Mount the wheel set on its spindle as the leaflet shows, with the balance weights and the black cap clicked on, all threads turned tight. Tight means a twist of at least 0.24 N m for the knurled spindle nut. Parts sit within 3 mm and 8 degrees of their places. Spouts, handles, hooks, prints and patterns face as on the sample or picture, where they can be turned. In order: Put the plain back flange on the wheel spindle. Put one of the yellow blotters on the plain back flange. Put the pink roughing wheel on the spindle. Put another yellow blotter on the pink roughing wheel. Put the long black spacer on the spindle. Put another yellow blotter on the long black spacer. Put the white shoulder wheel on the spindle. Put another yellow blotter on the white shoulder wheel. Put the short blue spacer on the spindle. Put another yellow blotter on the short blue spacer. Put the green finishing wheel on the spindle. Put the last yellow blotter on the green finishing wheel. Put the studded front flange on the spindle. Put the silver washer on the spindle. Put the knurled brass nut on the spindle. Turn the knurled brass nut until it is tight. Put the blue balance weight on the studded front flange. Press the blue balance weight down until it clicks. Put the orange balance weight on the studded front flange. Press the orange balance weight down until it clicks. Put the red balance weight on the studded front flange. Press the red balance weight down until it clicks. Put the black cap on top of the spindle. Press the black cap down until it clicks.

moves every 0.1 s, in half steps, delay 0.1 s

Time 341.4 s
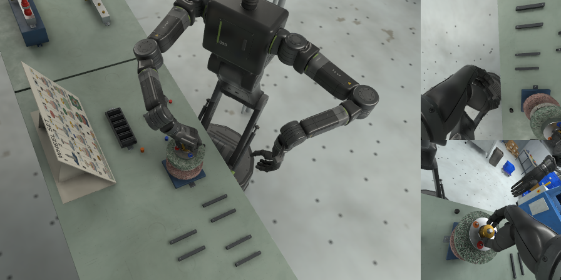C555 R509816460500600501600500500032t514523624i523570625m506570625r490541566l478539560e465771532 L576814446432565532444425534040t515481624i521426625m504425625r488425622l472423609e661758481

R500498504500590500500m500490496l501500497
R502498504500598500500i499487497m500490497r500500497
R502498504498598500500t504520494i498488497r500500497l501500497e448474544
R502498504498592500500t504518495i498491498m500492498r500500497
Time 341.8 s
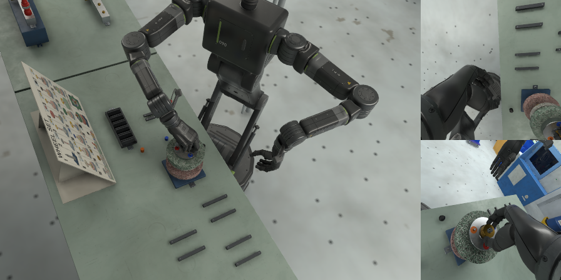C555 R509816460500600500582500443028t513526624i524569625m506568624r490541562l479539556e452769542 L575814446432566532444425534040t515481624i521426625m504425625r488425622l472423609e662758481

R502498502500588500500t504514497i499493499m500494499r500500497l500500498e481474516
R502498502500588498500t504511498i499495499m500496499r500500497l500500498
R502498502500588500500t504509498i499496499m500497499l500500498
R502498502500594500500t504507499i499497499m500498499r499501498l500501498
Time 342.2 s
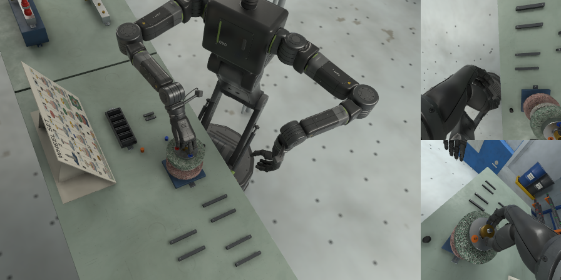C555 R509816460501600500536499407029t514525624i524569625m506568625r491540559l479539553e450765544 L576814446432565532444425534040t515481624i521426625m504425625r488425622l472423609e662758481

R502498502500604500500t503505499i500497499m500498499l500501499
R502498502500612500500r499502500l500501500
R502498502500614502500t503508498i499495499m500497499r500502499l500501500e569506441
R502498502502616502500t504512498i499494499m500495499l500501499
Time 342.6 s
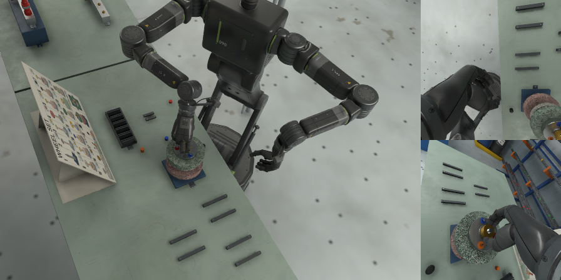C555 R510816460501600499468500405030t514524624i524570625m506569625r490542558l479540552e458766536 L575814446432566532444425534040t515481624i521426625m504425625r488425622l472423609e661758481

R500498500502616502500t504515497i499492499m500494498e591506437
R500498502502614502500t505516496i499492498m500493498e595500442
R500498502502614502500t505515496m500494498r500500499e599484446
R500498502502602502500t505513497i499495499m500496499e592480455
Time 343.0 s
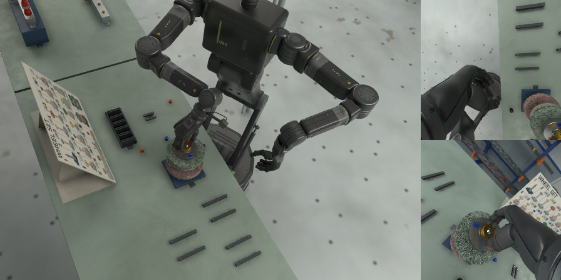C555 R510817460501600499411500454029t514525624i524569625m506568625r490543557l478541551e475766525 L576814446432566532444425534040t515481624i521426625m504425625r488425622l472423609e661759481

R500496502502584502500t504510498i499496499e577480468
R500496502502554502500i499495499m500497499l500501500
R500496502500528500500t504509498e529492490
hold
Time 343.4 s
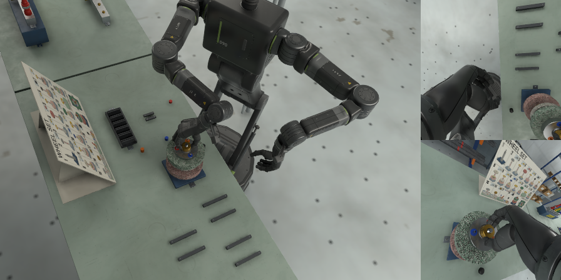C555 R510817460499600499400499501029t514525624i523569625m506569625r490543556l478542551e485764521 L576814446432565532444425534040t515481624i521426625m504425625r488425622l472423609e661758481

hold
Rt504510498m500495499
R500496502502500500500t503507499i500496499m500497499
R500496502502494500500t501502500i500499500m500499500
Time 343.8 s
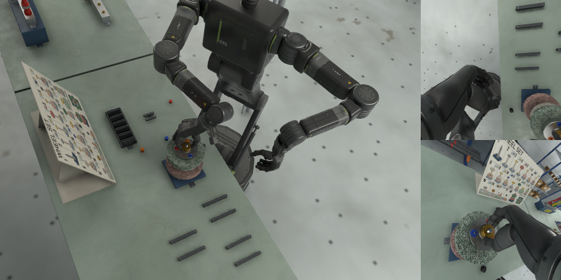C555 R510817460500600499400500503029t514525624i524569625m506569625r490543556l478542551e485763521 L576814446432566532444425534040t515481624i521426625m504425625r488425622l472423609e661758481

R500496502502484500500t500499500i500501500m500501500
R498496502502458500500t500499500i500501500m500502500
R498494502500432500500t500498500i500502500m500502500e448480518
R498494504500408500500t500497500i500503500m500502500
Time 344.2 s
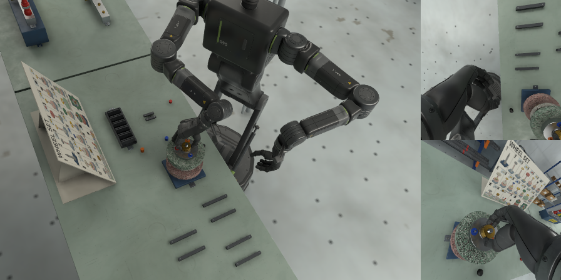C555 R510816460500600499403500477033t514523624i524571625m506571625r490543556l478542551e480761523 L576814446432565532444425534040t515481624i521426625m504425625r488425622l472423609e661758481

R498496506500392500500i500502500m500502500
R498498506500386500500e412480549
R500498504500386500500m500501500r500498502l500499501
R500496504500386500500t501499500i500501500m500501500r500498506l501498505
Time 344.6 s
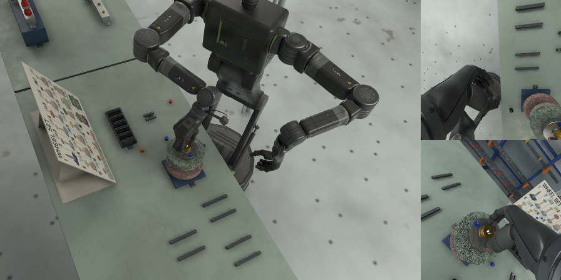C555 R510816460500600500444500417038t514521624i524573625m506573625r490542556l478542551e463757532 L575814446432566533444425534040t515481624i521426625m504425625r488425622l472423609e661759481

R500494502500386500500l500499503e431496557
R498498502500394498500l501499505
R498498502500402498500r500500502l501499504e465488533 Le500500500
R498498502500412498500r500500502
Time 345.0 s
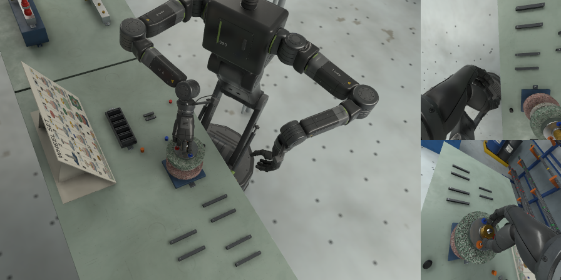C555 R510816461500600500514500401039t515520624i524574625m506574625r490541562l479540557e452757542 L575814446432565532444425534040t515481624i521426625m504425625r488425622l472423609e661759481

R498496500498416498500r500500502l500500502
R500500500500420498500r500500502l500500501
R498498500500420498500r500500502
R500498502500418500500e519558486
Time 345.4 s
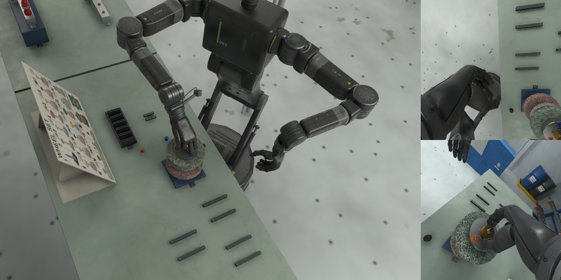C555 R510816460500600501564500423039t515520624i524574625m506574625r490541565l479539559e451760543 L576814446432565532444425534040t515481624i521426625m504425625r488425622l472423609e661759481

R500498502498418500500e534570473
R502502504498424500500
R500502504500434500500
R500498504500458500500
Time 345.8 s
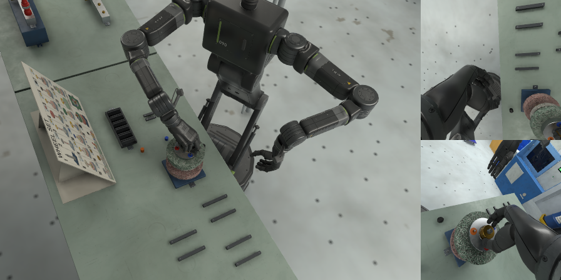C555 R510817460501600500593500464039t515520624i524574625m506574625r490541565l479539559e457770538 L575814446432566532444425534040t515481624i521426625m504425625r488425622l472423609e661759481

R500496504500480500500
R498498504
hold
hold
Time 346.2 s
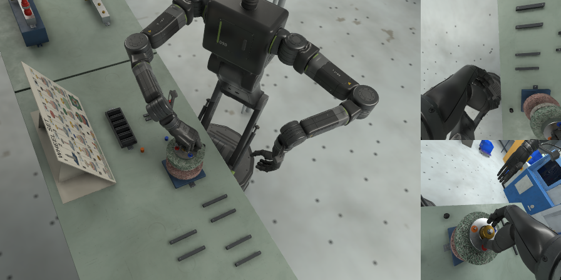C555 R510816460501600501596499472039t515520624i524574625m506574625r490541565l479539559e459771536 L576814446432566532444425534040t515481624i521426625m504425625r488425622l472423609e661759481

hold
R500498502500504500500t500502500i500498500m500498500
R500498502500508500500t500505500i500495500m500495500
R498498504498516500500
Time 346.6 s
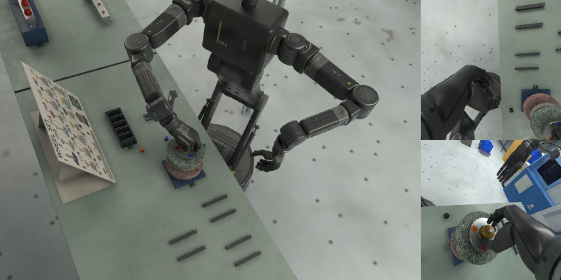C555 R510817460501600501595500470035t515522624i524572625m506572625r490541565l479539559e459771537 L576814446432565532444425534040t515481624i521426625m504425625r488425622l472423609e661759481

R498498504498528500500t500504499i500499499m500498499
R500498504500552500500t501517496i499494499m500494498r500500498l500500499
R500498502500572500500t503524493i499490498m500490496r500500497l501500497
R500496504500582500500t504528490i498487496m500488495
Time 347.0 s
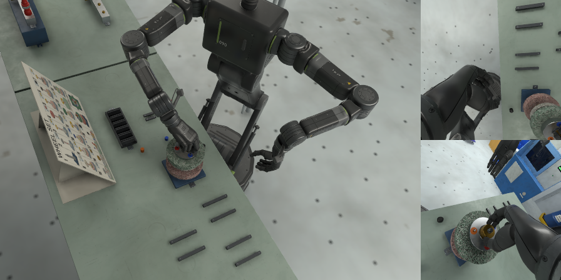C555 R509817460500600500581500442028t514525624i524569625m506569624r490541564l479539558e453769541 L575814446432566532444425534040t515481624i521426625m504425625r488425622l472423609e661759481

R502496504500584500500t504525492i498488497m499489496r500500497l501500497
R502496502500586500500t504523493m499488496r500500497e487480511
R502496502500588500500t504521494m500489497l500500498
R502496502500590500500t503518495i499491498m500492498r500500497l500500498
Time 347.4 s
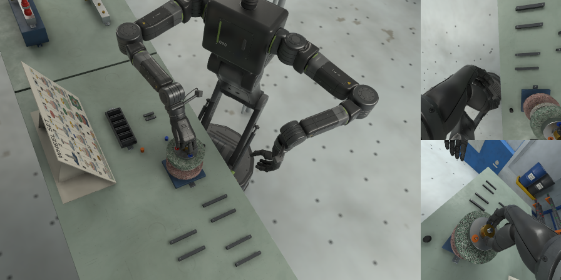C555 R509817461500600500537500407028t514526624i523569625m506568625r490540560l479540555e450765544 L576814446432565532444425534040t515481624i521426625m504425625r488425622l472423609e662759481

R502498502500598500500t503514497i499493499m500494499l500500498
R500498502500606500500t503510498i499495499m500496499r500501497l500501498
R500498502500610500500t503508499i499496499m500497499l500501498
R500498502500612502500t502506499i500498499m500498499e573502440
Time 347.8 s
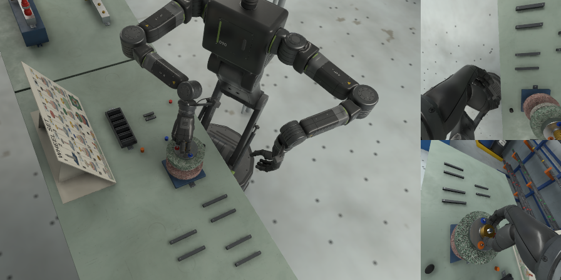C555 R510817460501600500470500405029t514525624i523569625m506568625r490541557l479540552e457766538 L576814446432566532444425534040t515481624i521426625m504425625r488425622l472423609e662759481

R500498502500614502500t502505499m500499499r499502500l500501500
R500498502502614502500t502505499r499501501
R500498502502612500500t503507499i499497500m500497500l500500501e595500446
R500498504502610500500t504512498i499496500m500495499e594478450
